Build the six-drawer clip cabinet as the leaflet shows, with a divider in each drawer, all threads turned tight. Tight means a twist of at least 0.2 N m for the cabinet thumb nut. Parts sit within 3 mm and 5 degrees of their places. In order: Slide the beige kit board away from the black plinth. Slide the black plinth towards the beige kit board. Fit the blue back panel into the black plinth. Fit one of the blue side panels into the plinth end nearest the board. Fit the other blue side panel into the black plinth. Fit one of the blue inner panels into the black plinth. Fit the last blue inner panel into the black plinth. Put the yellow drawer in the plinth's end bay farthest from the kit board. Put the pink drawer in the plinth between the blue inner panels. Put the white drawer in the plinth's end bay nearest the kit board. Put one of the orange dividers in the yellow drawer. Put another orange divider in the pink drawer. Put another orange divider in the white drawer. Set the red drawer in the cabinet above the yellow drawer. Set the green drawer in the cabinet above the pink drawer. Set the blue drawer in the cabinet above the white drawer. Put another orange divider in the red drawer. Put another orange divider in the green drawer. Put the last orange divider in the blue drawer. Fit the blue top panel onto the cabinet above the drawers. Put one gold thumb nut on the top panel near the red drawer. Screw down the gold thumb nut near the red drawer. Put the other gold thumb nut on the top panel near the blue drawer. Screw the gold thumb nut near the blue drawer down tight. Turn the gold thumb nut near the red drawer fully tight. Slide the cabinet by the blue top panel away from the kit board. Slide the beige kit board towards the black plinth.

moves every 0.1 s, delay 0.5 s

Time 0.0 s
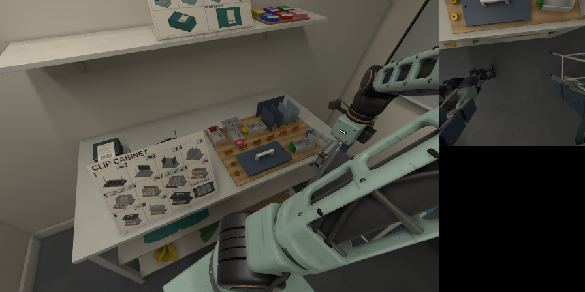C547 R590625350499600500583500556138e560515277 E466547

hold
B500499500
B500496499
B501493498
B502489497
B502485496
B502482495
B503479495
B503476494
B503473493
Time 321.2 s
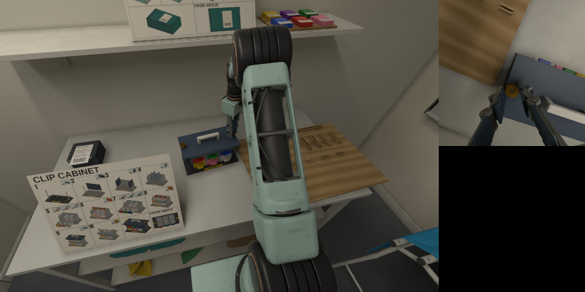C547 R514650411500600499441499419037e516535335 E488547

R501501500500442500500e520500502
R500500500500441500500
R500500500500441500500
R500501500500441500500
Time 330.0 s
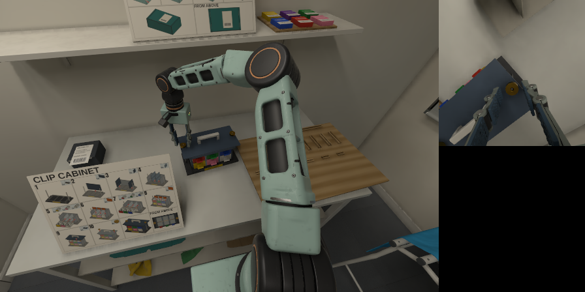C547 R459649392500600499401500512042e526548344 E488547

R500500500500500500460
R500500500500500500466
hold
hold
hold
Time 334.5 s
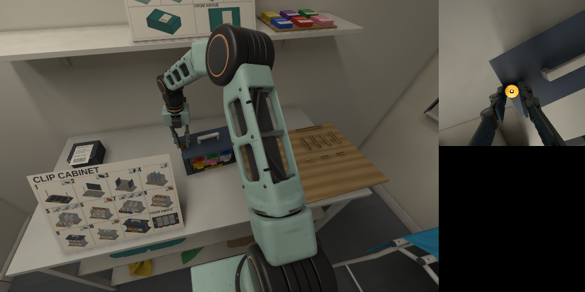C547 R459649392500600499600500495025e506535333 E488547

R500499501500516500500
R500499501501512500500
R500499501501511500500
R500499501500511500500
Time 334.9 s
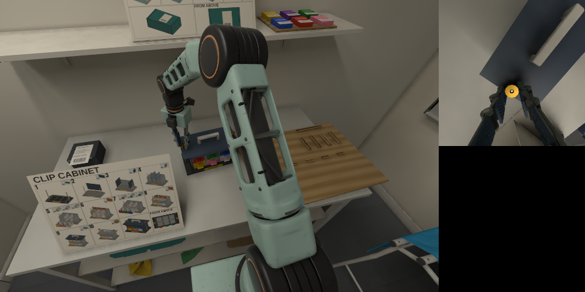C547 R459649392500600499589500455025e503534331 E488547

R500499501500512500500
R500500500500497500500
hold
hold
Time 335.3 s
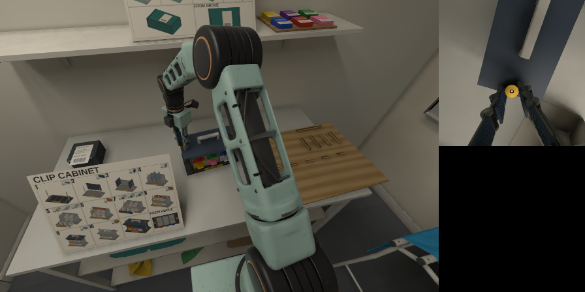C547 R459649392500600499575500434025e501533330 E488547

hold
hold
R500500500500498500513
hold
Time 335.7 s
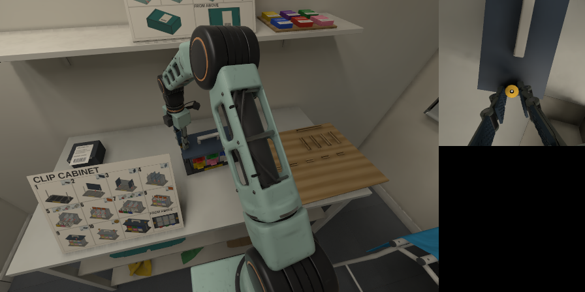C547 R459650392500600499573500432025e501534330 E488547

hold
hold
R500500500500500500500
hold
hold
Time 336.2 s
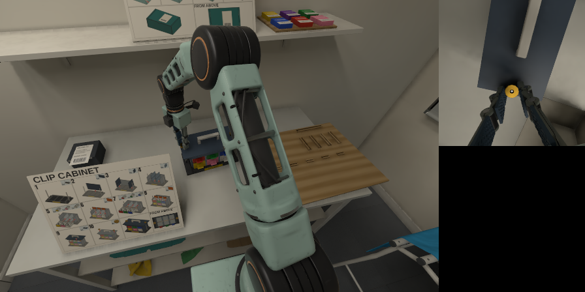C547 R459649392500600499574500433028e501534330 E488547

R504490501500502500506
R511480503500506500500
R528475509500515500500
R544477516500523500500
R553478519500527500500
R550482517500526500500
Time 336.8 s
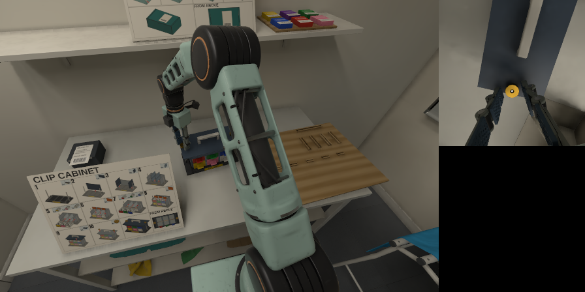C547 R459649392500600499574500433038e501533329 E488547

R535497512500518499500
R519512507500510499500
R506513503
R501505501500501500500
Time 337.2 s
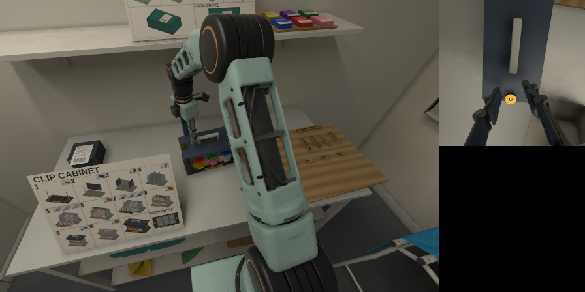C547 R476638398500600500550500414044e508527326 E488547

R500500500
hold
R500501500
R499508499
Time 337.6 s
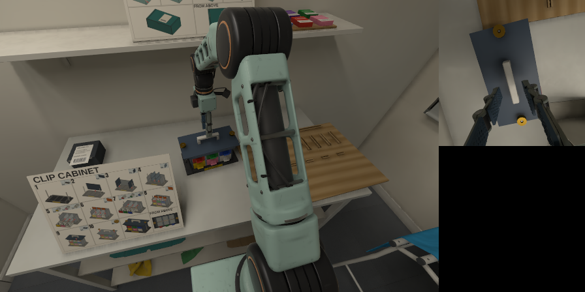C547 R486639401500600499534499406044e511528327 E488547

R499517499500501500500
R499521500
R500519500
R500511500
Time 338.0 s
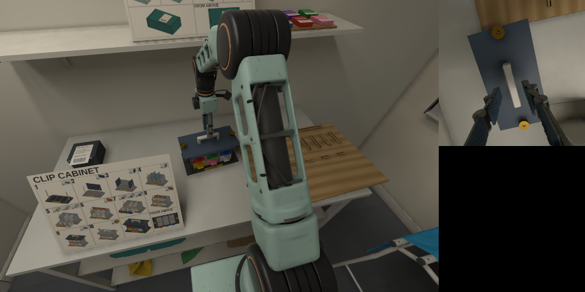C547 R486639402500600500533500406044e511528328 E488547

hold
hold
R500499500500500500460
R500500500500500500460
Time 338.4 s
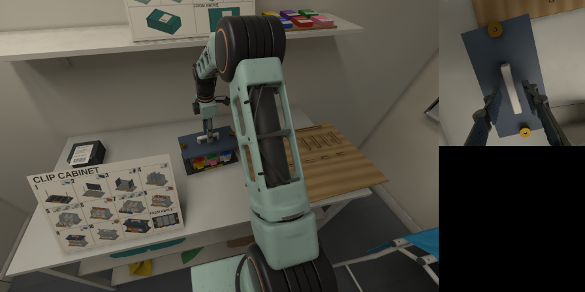C547 R486647401500600499532500405044e510531330 E488547

R500500500500500500460
R500500500500500500467
hold
hold
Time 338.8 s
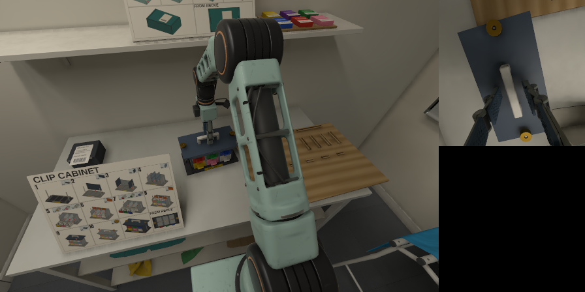C547 R486648401500600499532500405043e510531331 E488547

hold
hold
R500497500
R500494500
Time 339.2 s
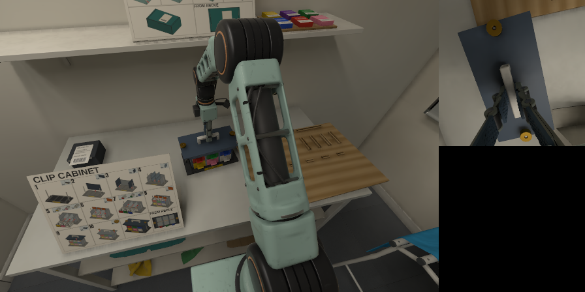C547 R486648401500600500532500405015e510531331 E488547

hold
hold
hold
R496493499
R491492498
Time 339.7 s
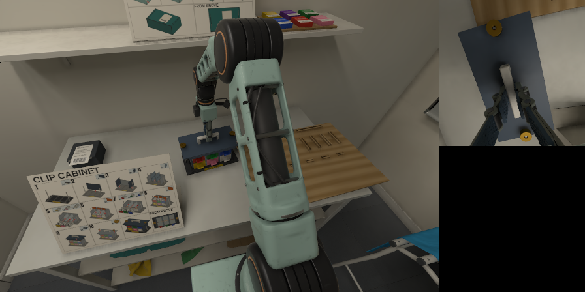C547 R486648401500600500532500405015e510531330 E488547

R483492496
R474491494e492500498
R463491492
R460491491
R460491491
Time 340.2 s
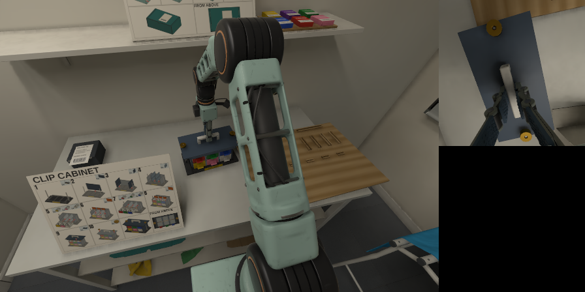C547 R486648401500600499532500405015e509531330 E488547

R461491491
R460491491
R460491491
R460491491
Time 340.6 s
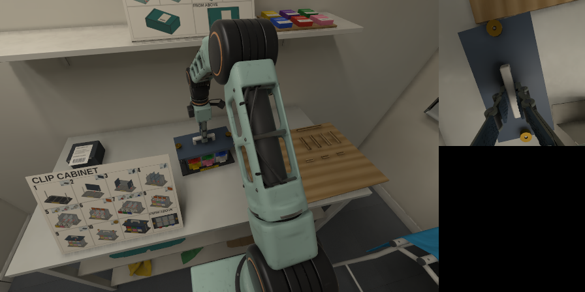C547 R478648399501600499531499405015e505532329 E488547

R460491490
R459491490
R460491490
R460491491
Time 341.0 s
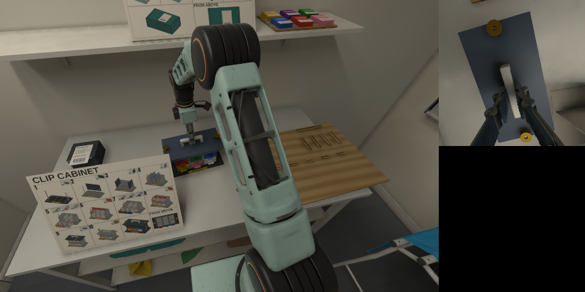C547 R464648396501600499531499405015e498534328 E488547

R460491490
R460491490
R461491490
R465492491
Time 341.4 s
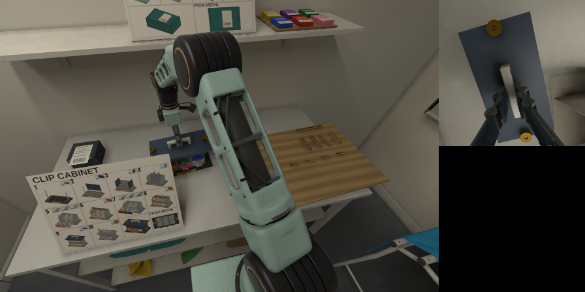C547 R449648393502600499531499405015e491537327 E488547

R470493493
R479496494
R486499496
R489500496
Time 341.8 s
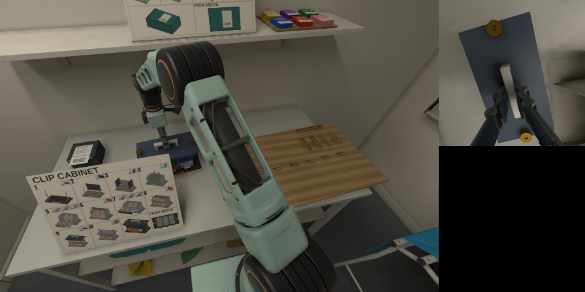C547 R438648390502600499531499405015e484541326 E488547

hold
hold
R495500498500499501515
R499500500500499500500
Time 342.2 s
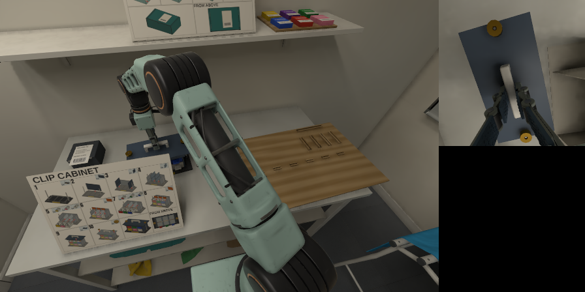C547 R430648389502600499532499405015e480544327 E488547

R500500500
hold
R503501500
hold
hold
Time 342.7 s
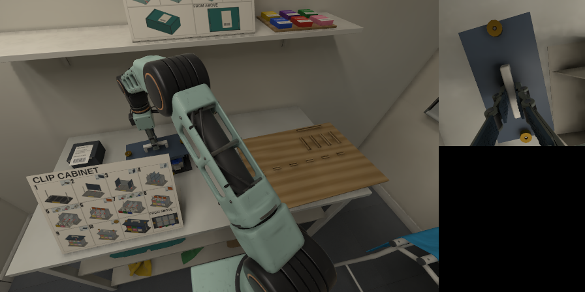C547 R429648389501600499532499405018e480544327 E488547

hold
R500488500e504496500
R502477500500500500528e507490498
R514471500500496500500
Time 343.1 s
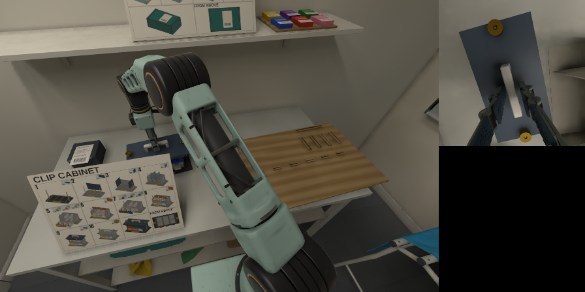C547 R430648389502600499533499406030e481543327 E488547

R529475500500492500500
R546488500500488500500
R558502500499484500500
R563510500499483500500
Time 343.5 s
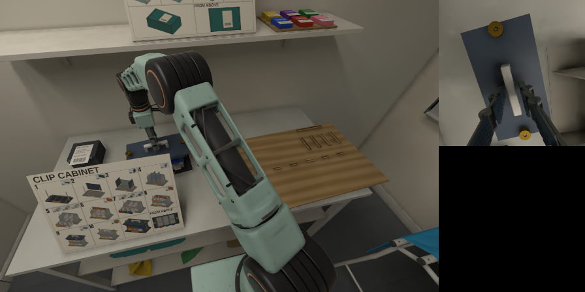C547 R431643389502600500533499405030e482541326 E488547

R563510500499483500500
R563509499499483500500
R562509500499483500500
R562510500500483499500e534492500
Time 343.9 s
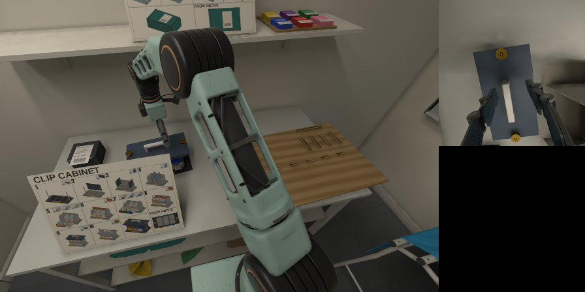C547 R452638389501600500552499414058e494531324 E488547

R563510500500482499500
R564510500499482500500
R562510500499483500500
R562510500500483500500
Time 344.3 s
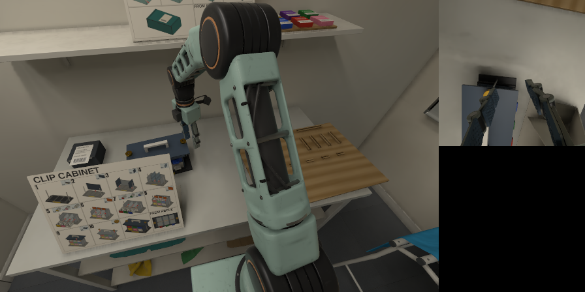C547 R479643389501600500572499430058e509524323 E488547

R562509500500483500500
R563509500500483499500
R564510500500483499500
R562510500500483500500
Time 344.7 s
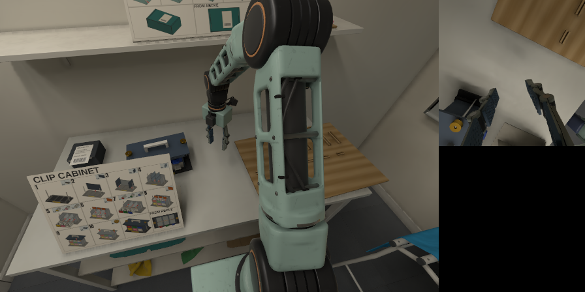C547 R504647389500600500586499449058e524522323 E488547

R563510500500482500500e538510500
R562510500500482499500e537511499
R563510500500483499500
R563510501500483500500
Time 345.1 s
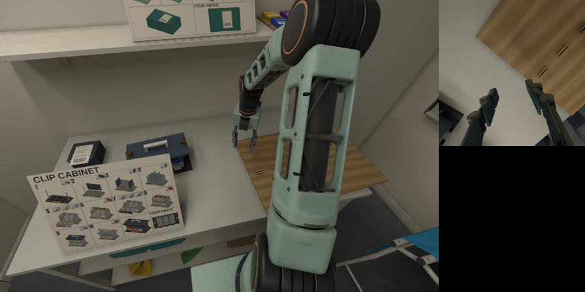C547 R531651389500600500596500472058e538523323 E488547

R563510500500483500500
R559512499500484500500
R552514500500485499500
R533518501500490499500
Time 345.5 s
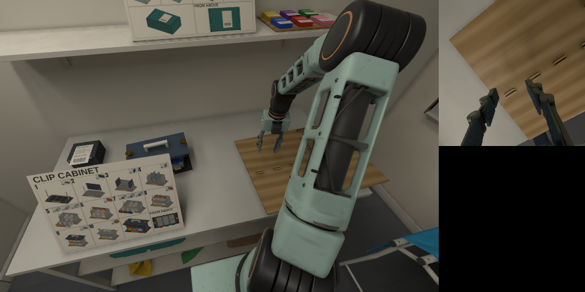C547 R561655389500600500600500502058e554528322 E488547

R516520500
R505514500501499499500
hold
R499500500500500500500
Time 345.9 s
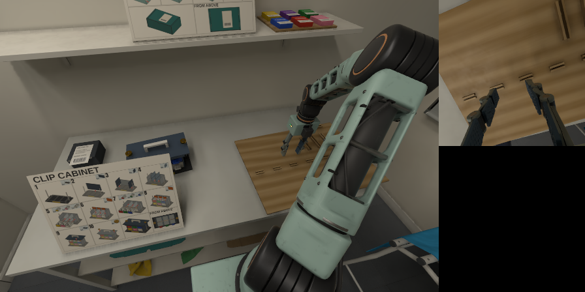C547 R583660389499600500597501522058e569536322 E488547

hold
hold
R500507500
R500515499
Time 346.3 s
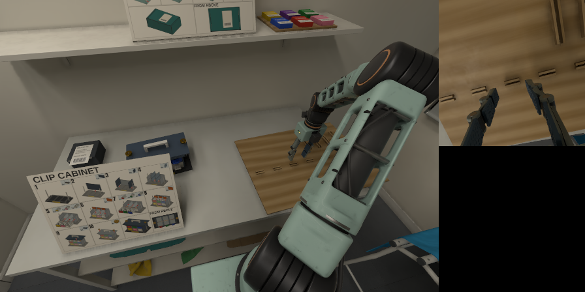C547 R588666389499600500596501526058e572540323 E488547

R501521499
R501522499
R501520499
R500517499
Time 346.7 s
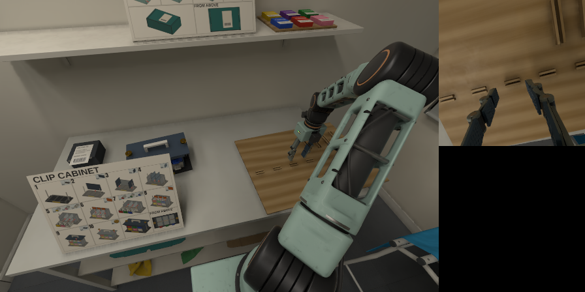C547 R588667389499600500596501526058e572540324 E488547

R500509500
hold
hold
R500499500500500500460
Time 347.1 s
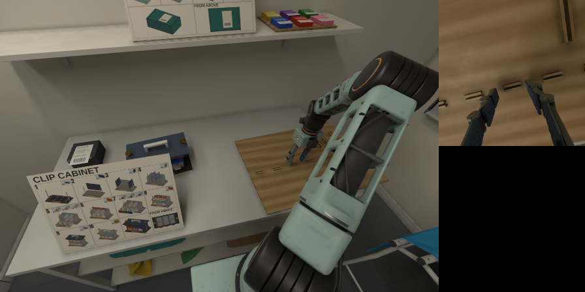C547 R588676389499600499596501526058e573545326 E488547

R500500500500500500460
R500500500500500500460
R500500500500500500460
R500500500500500500490
R500500500500500500490
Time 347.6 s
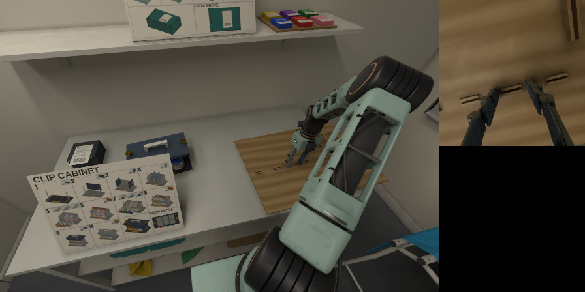C547 R588678389499600500596501526057e574547327 E488547

R500500500500500500490
hold
hold
hold
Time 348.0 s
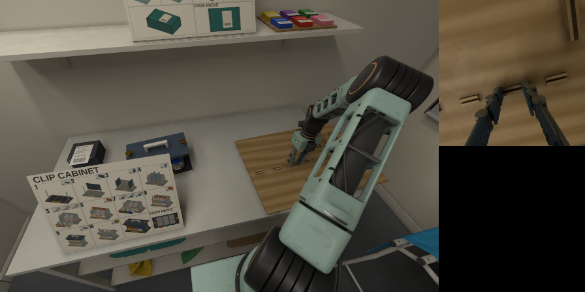C547 R588678389499600500596501526039e574547327 E488547

hold
R492500498500501500500
R483500497
R469500494
R457500492499502501500e485489503
R452500491
R454499491499501502500
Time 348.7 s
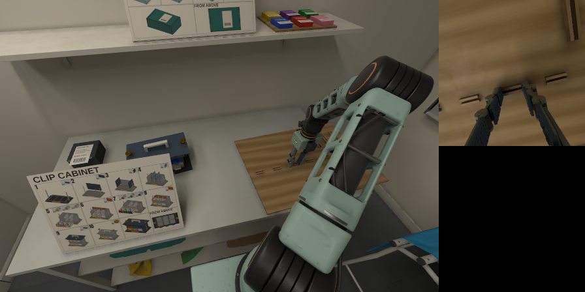C547 R587678388499600500597500526039e573546327 E488547

R453499492499501502500
R454499492499501502500
R455499492500501502500
R455499492
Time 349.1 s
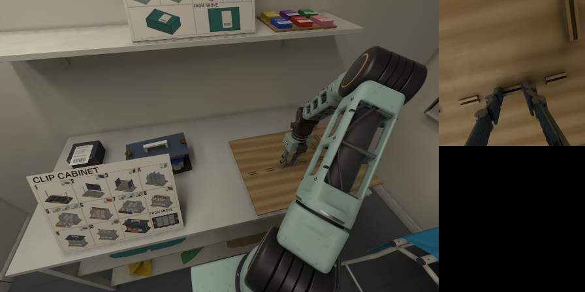C547 R575679386501600500597498524040e566542328 E488547

R453499492499501502500
R453499492
R455499493501501501500
R454499491
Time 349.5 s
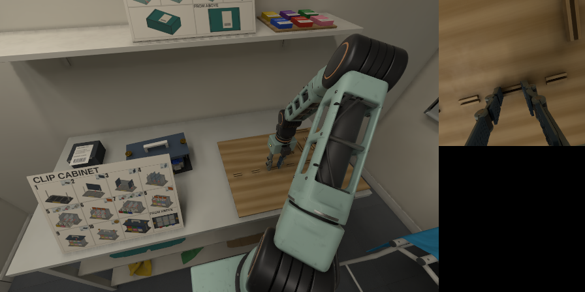C547 R558679383501600500598499521040e557538330 E488547

R464498493500500501500
R473499496
R483498497
hold
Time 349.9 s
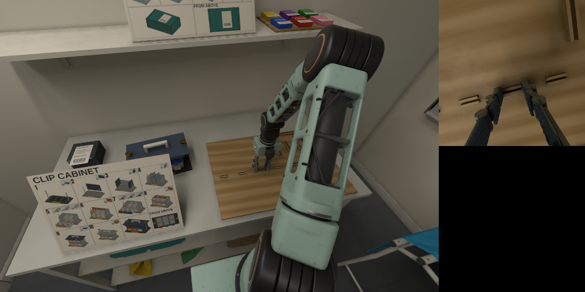C547 R541679380500600500598500519040e547535332 E488547

hold
hold
R498499500500500501514
R500500501500500500500
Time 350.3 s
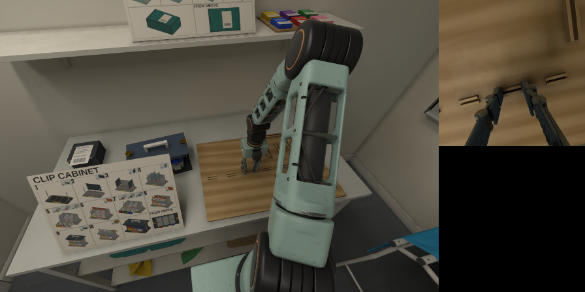C547 R532679378501600500598499519040e540533332 E488547

hold
R501500500
hold
hold
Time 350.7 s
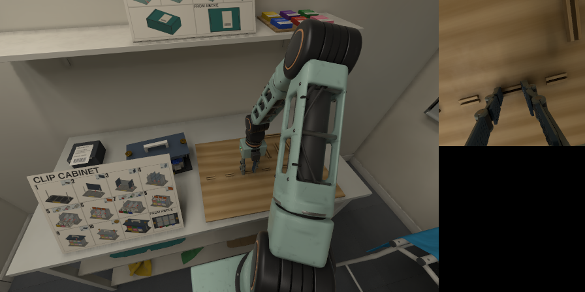C547 R532679378500600500598500519040e540533333 E488547

hold
R500488500
R500473498500500500516
R499459488
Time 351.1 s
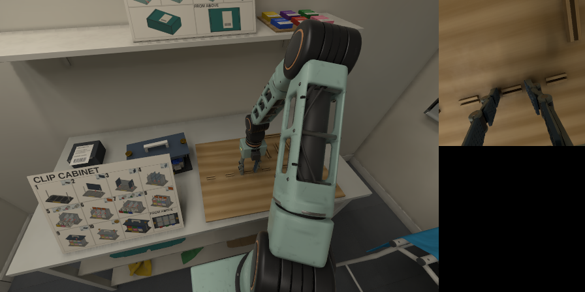C547 R532679378501600500598500519054e541533333 E488547

R499453477
R498457463
R499466453
R498477459
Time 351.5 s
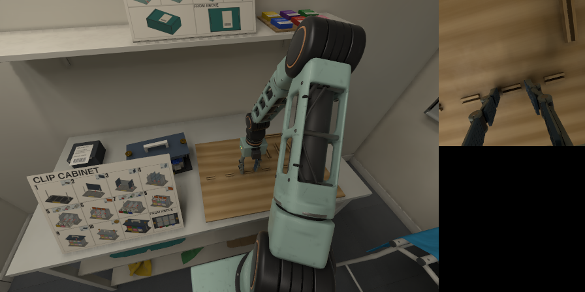C547 R532673377501600500598499519054e541530329 E488547

R499486472
R499494485
hold
hold
